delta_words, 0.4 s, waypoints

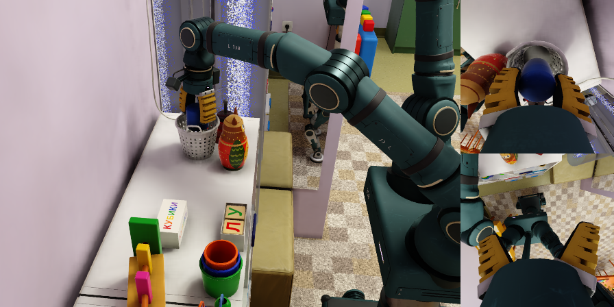R 198 262 990, 0 100 0, 10 0 99, 87. L -77 562 970, -5 100 -5, -68 0 73, 50. Camera 679, 0 58 82, 100 -1 0

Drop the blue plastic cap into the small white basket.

L right 0 open 14
